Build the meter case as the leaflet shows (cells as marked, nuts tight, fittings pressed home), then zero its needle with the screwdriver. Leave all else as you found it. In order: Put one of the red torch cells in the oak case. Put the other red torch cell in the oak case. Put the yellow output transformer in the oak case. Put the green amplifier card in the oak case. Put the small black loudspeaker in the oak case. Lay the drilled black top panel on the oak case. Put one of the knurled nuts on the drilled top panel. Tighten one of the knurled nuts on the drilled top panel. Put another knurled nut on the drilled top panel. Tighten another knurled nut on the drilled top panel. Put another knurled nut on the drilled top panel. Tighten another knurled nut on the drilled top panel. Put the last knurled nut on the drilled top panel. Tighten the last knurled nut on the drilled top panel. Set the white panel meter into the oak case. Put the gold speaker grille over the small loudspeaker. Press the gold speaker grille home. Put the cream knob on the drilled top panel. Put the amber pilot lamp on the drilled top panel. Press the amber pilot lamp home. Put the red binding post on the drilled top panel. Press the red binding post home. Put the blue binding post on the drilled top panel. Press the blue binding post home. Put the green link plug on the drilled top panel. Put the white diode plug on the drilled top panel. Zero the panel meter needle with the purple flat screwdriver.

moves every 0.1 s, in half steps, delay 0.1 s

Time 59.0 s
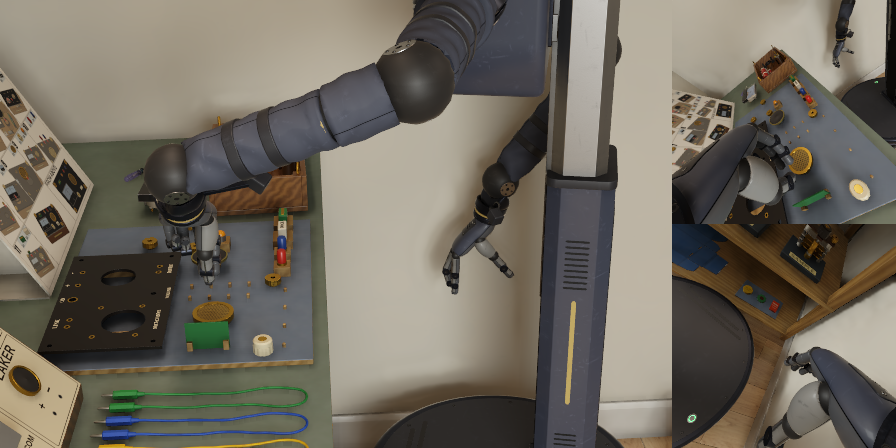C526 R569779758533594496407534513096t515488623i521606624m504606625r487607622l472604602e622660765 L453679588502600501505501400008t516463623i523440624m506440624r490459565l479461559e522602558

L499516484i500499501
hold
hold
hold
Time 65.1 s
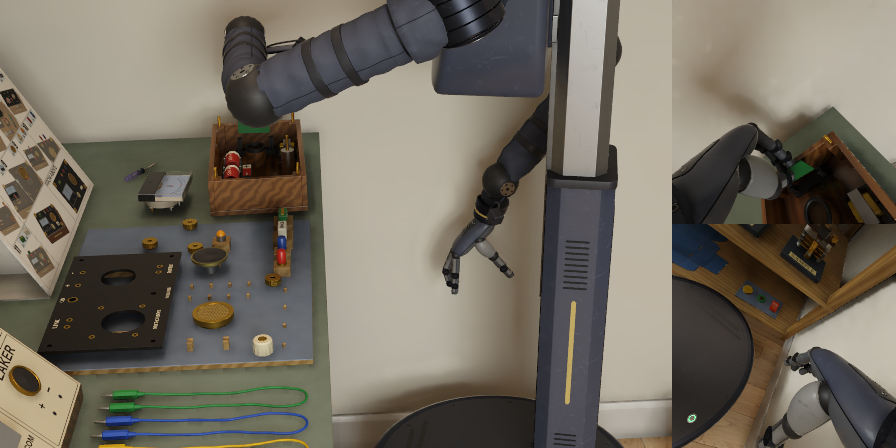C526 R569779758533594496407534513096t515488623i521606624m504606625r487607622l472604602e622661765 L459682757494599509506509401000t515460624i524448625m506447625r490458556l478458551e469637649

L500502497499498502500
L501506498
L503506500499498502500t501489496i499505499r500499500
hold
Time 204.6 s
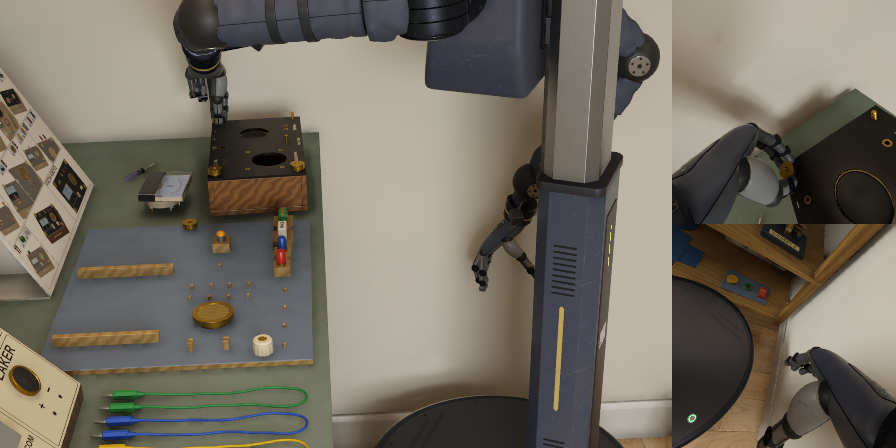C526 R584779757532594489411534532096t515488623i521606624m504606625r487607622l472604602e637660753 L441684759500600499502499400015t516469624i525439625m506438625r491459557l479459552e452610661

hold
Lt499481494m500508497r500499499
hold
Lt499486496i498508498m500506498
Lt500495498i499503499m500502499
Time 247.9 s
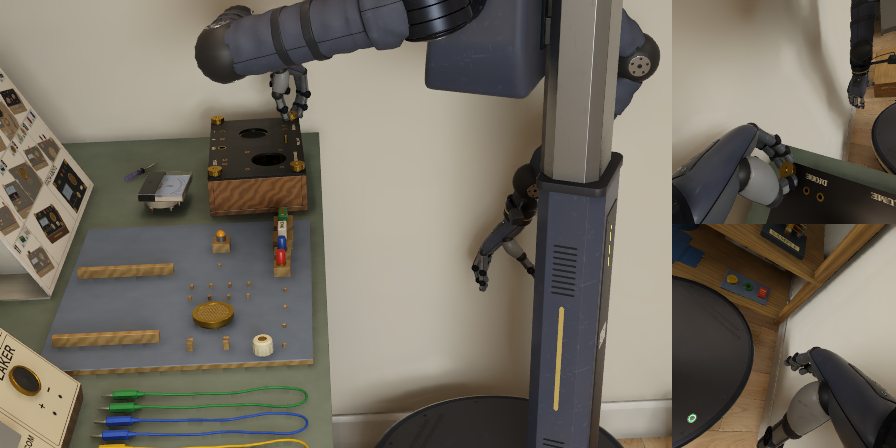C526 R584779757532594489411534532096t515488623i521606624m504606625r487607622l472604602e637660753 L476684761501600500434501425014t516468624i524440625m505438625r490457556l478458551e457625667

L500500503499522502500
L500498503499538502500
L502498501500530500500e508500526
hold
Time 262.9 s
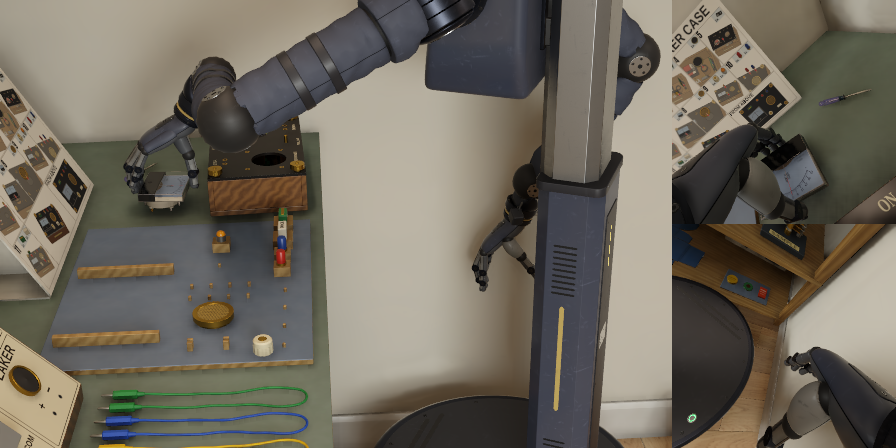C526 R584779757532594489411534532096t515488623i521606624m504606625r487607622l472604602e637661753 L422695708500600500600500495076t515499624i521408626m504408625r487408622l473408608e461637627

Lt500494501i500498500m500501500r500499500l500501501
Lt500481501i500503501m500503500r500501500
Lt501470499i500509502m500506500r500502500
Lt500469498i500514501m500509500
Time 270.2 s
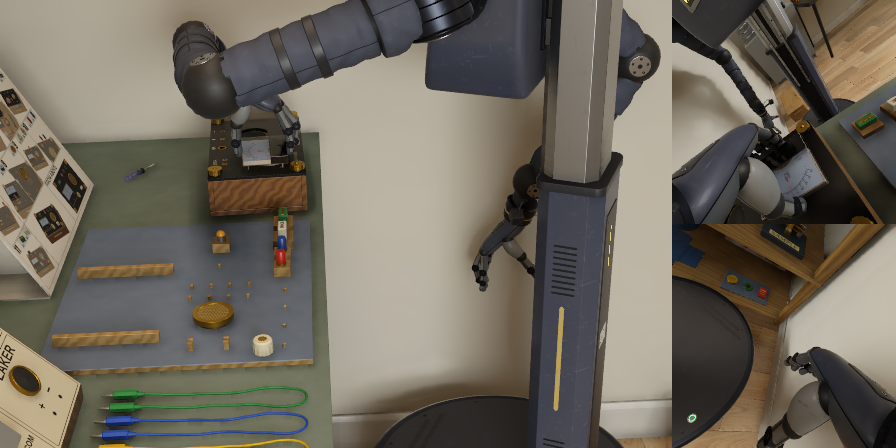C526 R584779757532594489411533532096t515488623i521606624m504606625r487607622l472604602e637661753 L466682711500600501400500492074t516496625i520408626m503407625r488407621l473409609e455628636

L500492500
hold
Lt498472497
L500498500
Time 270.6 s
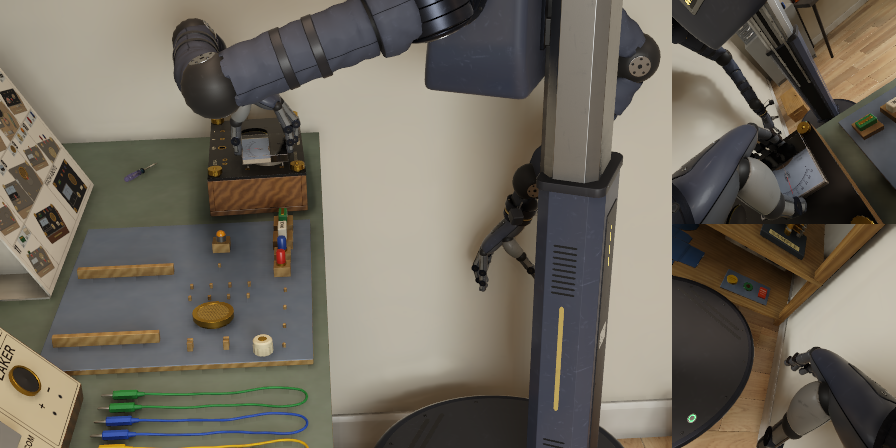C526 R584779757532594489411534532096t515488623i521606624m504606625r487607622l472604602e637661753 L466681711500600501400500492074t516496625i520408626m503407625r488407621l473409609e455627636

hold
L500500500497502500500
L500502500496504499500
L499502502
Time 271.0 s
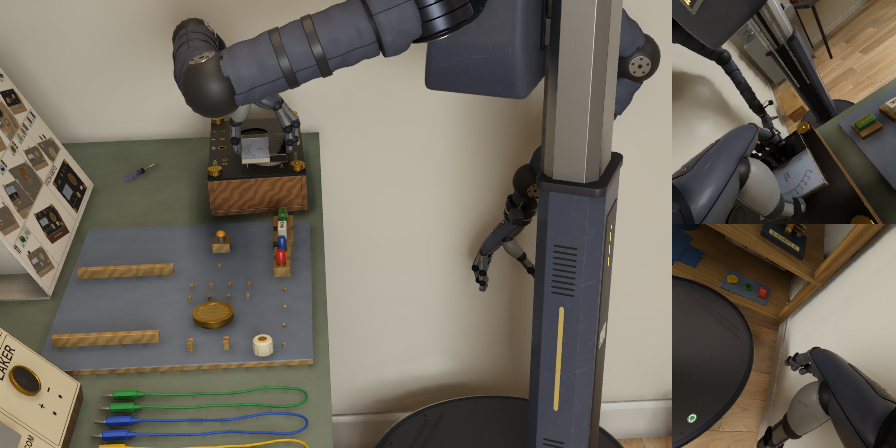C526 R584779757532594489411534532096t515488623i521606624m504606625r487607622l472604602e637661753 L465681711500600499400500494074t515496624i520408626m503408625r488407621l473409609e455627637

L500504500
L500506500
L501506498
L500504500
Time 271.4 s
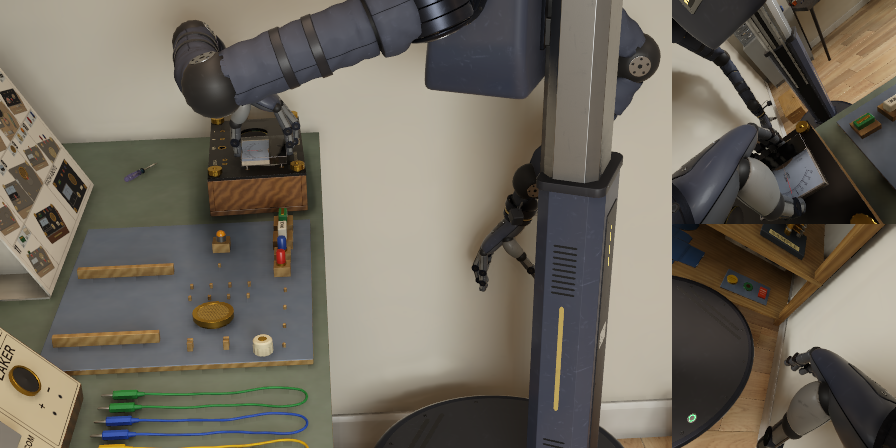C526 R584779757532594489411534532096t515488623i521606624m504606625r487607622l472604602e637661753 L465683711500600499400500494074t515497624i520408626m503408625r488407621l473409609e455628638

hold
hold
hold
L500504500
L500508500
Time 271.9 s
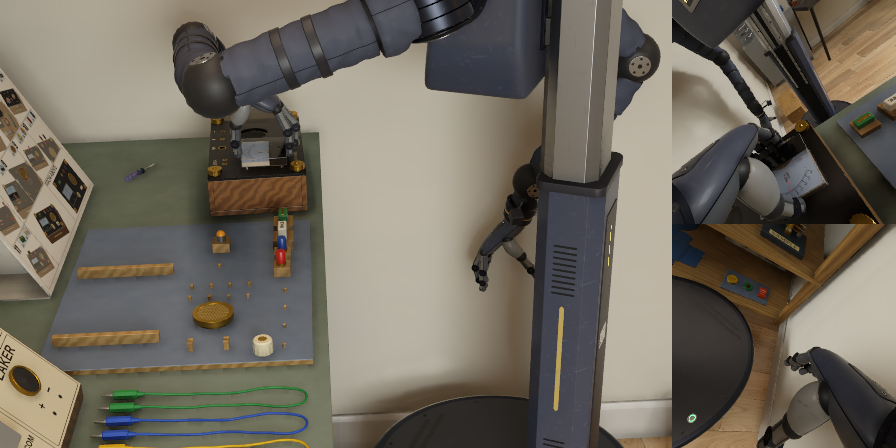C526 R584779757532594489411534532096t515488623i521606624m504606625r487607622l472604602e637661753 L465683711500600499400500494074t515496624i520408626m503408625r488407621l473409609e455628638

L500512500
L500512500
hold
hold
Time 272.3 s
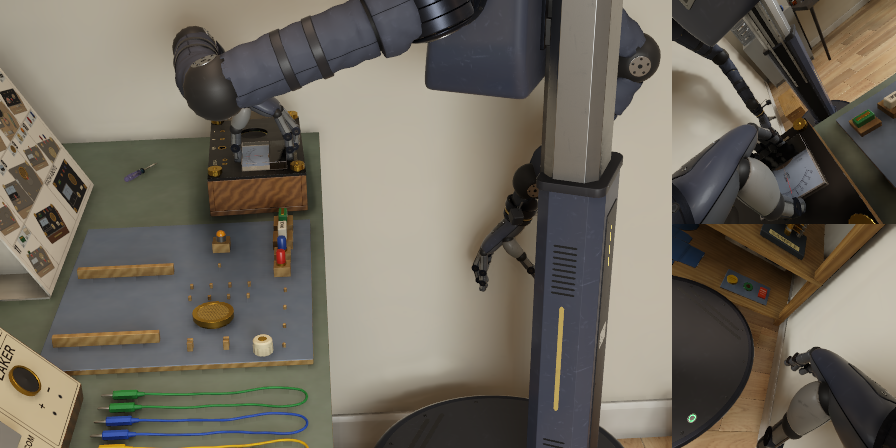C526 R584779757532594489411533532096t515488623i521606624m504606625r487607622l472604602e637661753 L465685711501600499400501494074t515497624i520408626m503408625r488407621l473409609e456629638

hold
L500502500t500485500i500507501m500505500r500503500
L500500500t499500500i500501500m500501500r500500501
Lt500502500i500498500m500498500r500498500l500499499
L501496498t500502500i500497500m500497500r500497500l500497499
L501472498t500503500i500496500m500496500r500496500l500496498
L500452500t500509500i500493500m500493500r500493500l500491496
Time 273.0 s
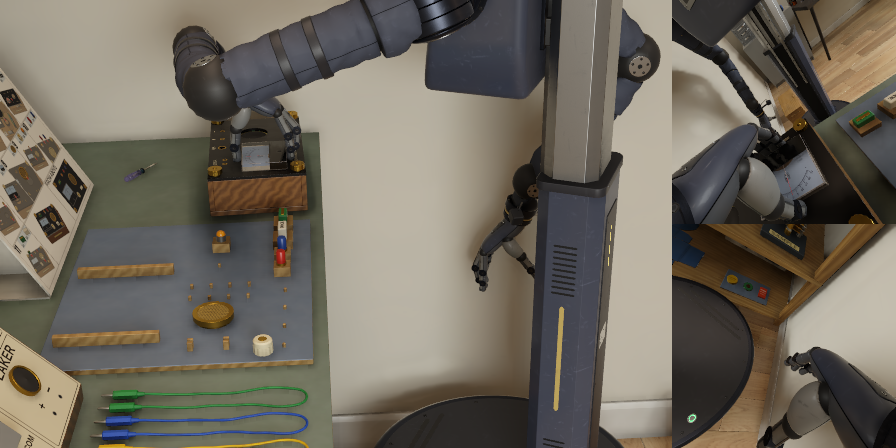C526 R584779757532594489411534532096t515488623i521606624m504606625r487607622l472604602e637661753 L465682711500600499400500494081t515500624i520404626m503405625r487404622l472406607e455628638

L500464500t500508500m500495500r500495500l500493497
L500488500t500505500i500498500l499493497
hold
Lt500499500
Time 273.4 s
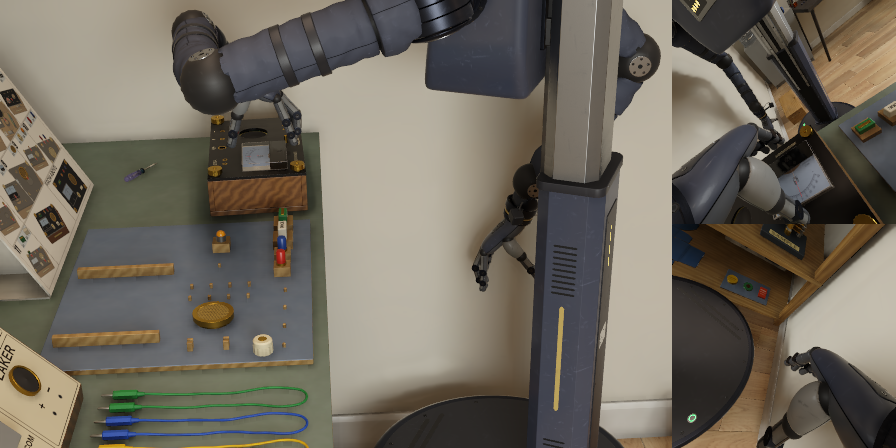C526 R584779757532594489411534532096t515488623i521606624m504606625r487607622l472604602e637661753 L465678711500600499400500494093t515508624i520399626m503400625r487399622l472400605e455626637

hold
Li501499500m501499501r500501500
Lt500502499i502497499m501498500r500519499l501508503
Lt500504499i503495499m502496501r501549483l504535503
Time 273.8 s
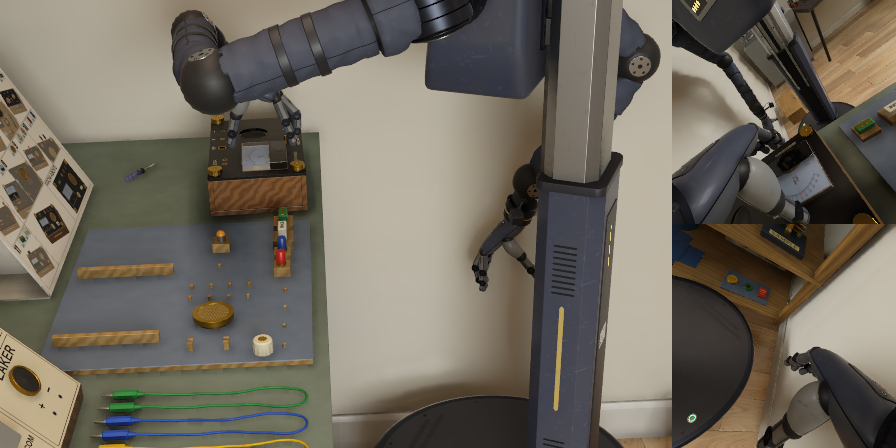C526 R584779757532594489411534532096t515488623i521606624m504606625r487607622l472604602e637661753 L465678711500600499400500494093t515507624i521399626m504399625r487400622l472400605e455626637

Lt500505499i502496499m502495500r502557458l507558483
Lr502538450l506551458
Lr501515464l503526456
Lr501502486l500504472
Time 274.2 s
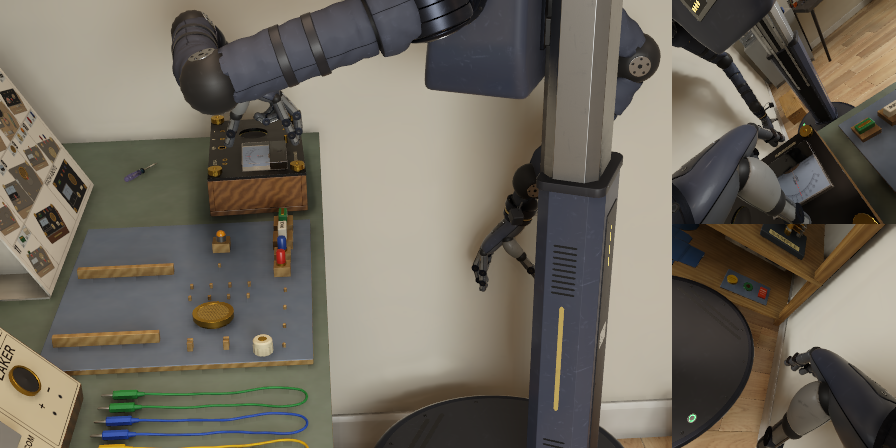C526 R584779757532594489411534532096t515488623i521606624m504606625r487607622l472604602e637661753 L465678711500600499400500494096t515512623i523395625m506394625r489459577l479461579e455626637

Lr501500497l500499489
L499500494t500496501i500506501m500504500r501499496l501500495
L496500469500498500500t500489501i500514501m500512500
L493504441500496500500i500513501r500500497e506490441
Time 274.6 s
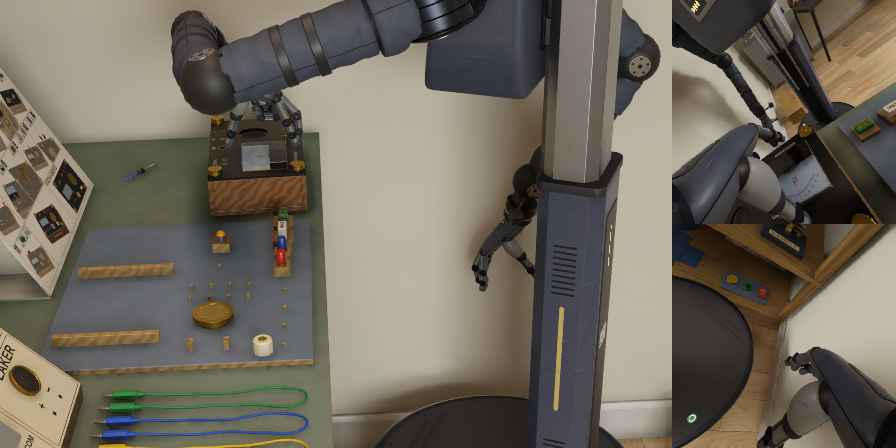C526 R584779757532594489411534532096t515488623i521606624m504606625r487607622l472604602e637661753 L465678710500600499400500494096t515510624i523398625m506396625r490459568l479461560e455626637

L491506414500494500500t500489500i501504500m500511500
L489506400500494500500t500495500i501503500m500505500
L489506397500494500500t500496501i500502500m500502500
L488508399500494500500t501488501i499508500m500505500r500500497l500499498
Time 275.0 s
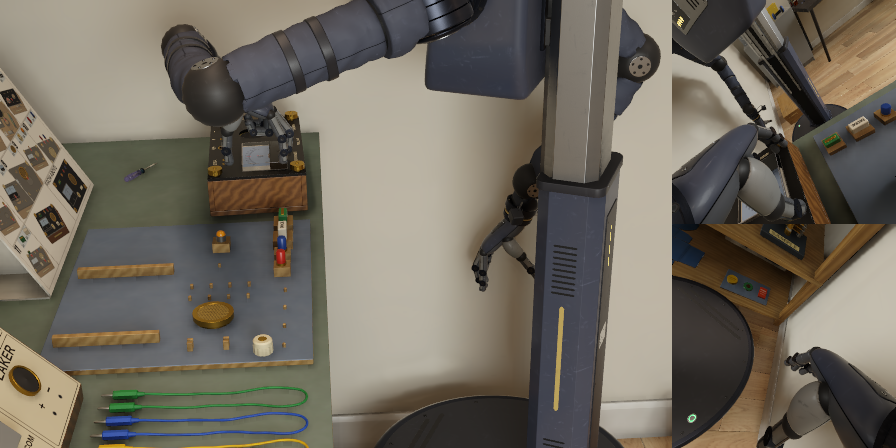C526 R584779757532594489411534532096t515488623i521606624m504606625r487607622l472604602e637661753 L463679691500600499401500490075t515498624i524408626m506408625r490460567l479461560e458625621

L488508399500494500500t500497500i500499500m500501500r500500499l500499500
L489508397498494499500t500492500i500501500m500504500r500500498l500500499e540472417
L489506397498494499500t500506499i500497500m500499500r500500501l500501501
L487506396500494500500
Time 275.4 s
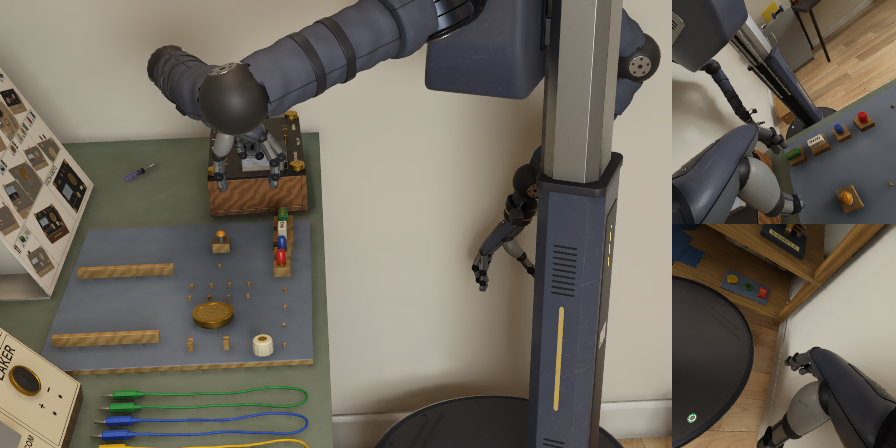C526 R584779757532594489411534532096t515488623i521606624m504606625r487607622l472604602e637661753 L460681666500600499401500484065t515491625i523411626m506411625r490460565l479461559e468619598

L489508397500494500500l500500501
L488506399500494500500
L488506399500494500500
L486506398500492500500
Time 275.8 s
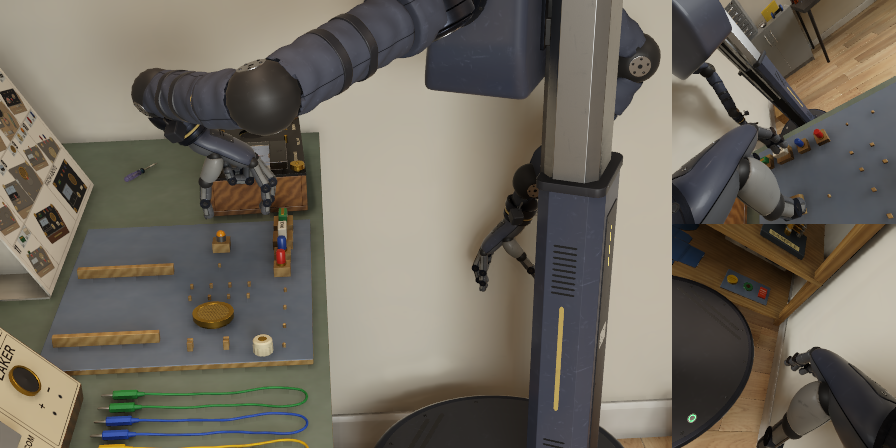C526 R584779757532594489411534532096t515488623i521606624m504606625r487607622l472604602e637661753 L458682644500600500402500480072t515497624i523410626m506410625r490460566l479461560e479614584

L487508396498494499500
L489508397500494500500
L489508397500494500500
L488506399500494500500
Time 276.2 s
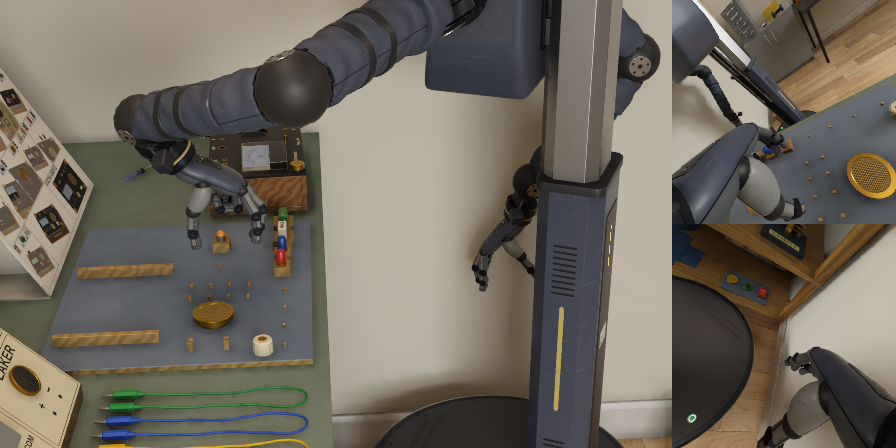C526 R584779757532594489411534532096t515488623i521606624m504606625r487607622l472604602e637661753 L455684624500600500403500475072t515497624i523410626m506410625r490460566l479461560e486610578

L489506407499494502500
L492508420499494502500
L493516444
L495522468
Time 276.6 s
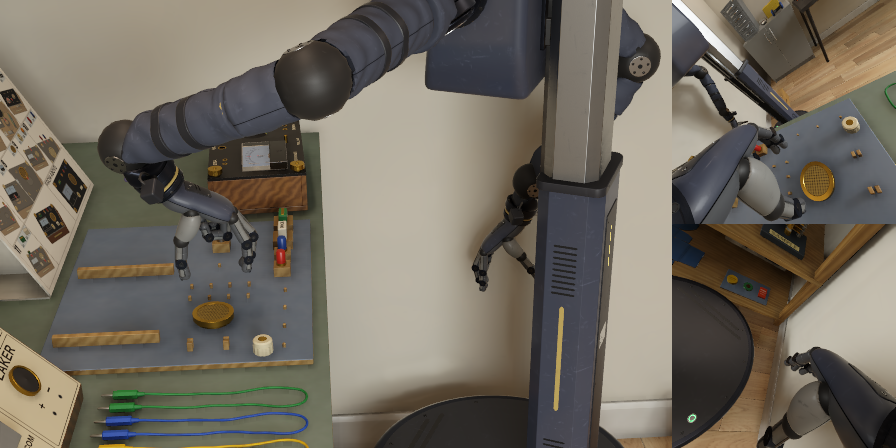C526 R584779757532594489411533532096t515488623i521606624m504606625r487607622l472604602e637661753 L453686605500600500404500471072t515497624i523410626m506410625r490460566l479461560e492606574

L497516488498500499500
hold
hold
hold
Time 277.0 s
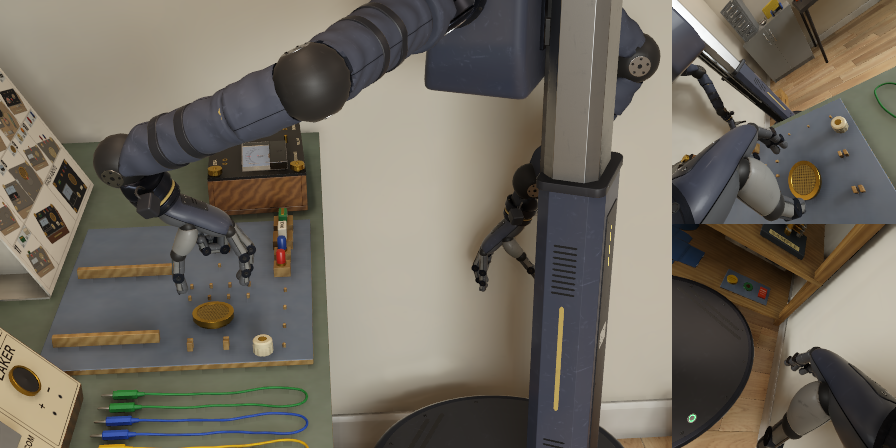C526 R584779757532594489411534532096t515488623i521606624m504606625r487607622l472604602e637661753 L453688602500600500404500471072t515497624i523410626m506410625r490460566l479461560e492606574

hold
L500500500
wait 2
L497522500
L494542498
L494546498
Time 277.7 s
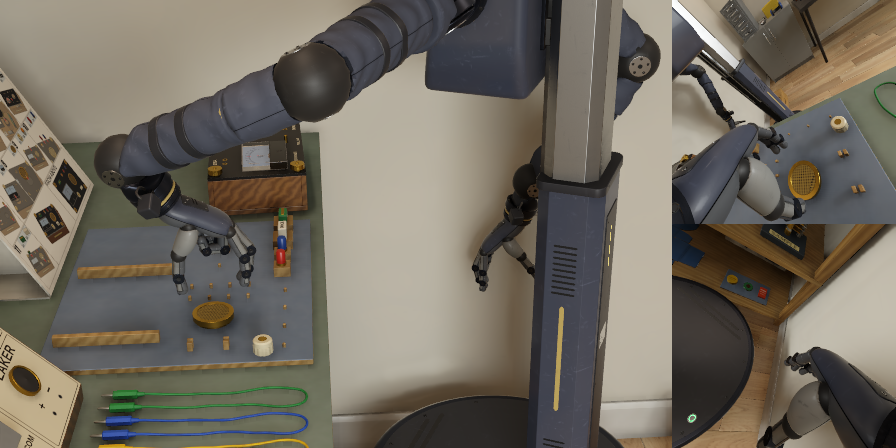C526 R584779757532594489411533532096t515488623i521606624m504606625r487607622l472604602e637661753 L452691602500600500404500471072t515497624i523410626m506410625r490460566l479461560e490608575

L496538499
L499532502
L502526501
L501516498
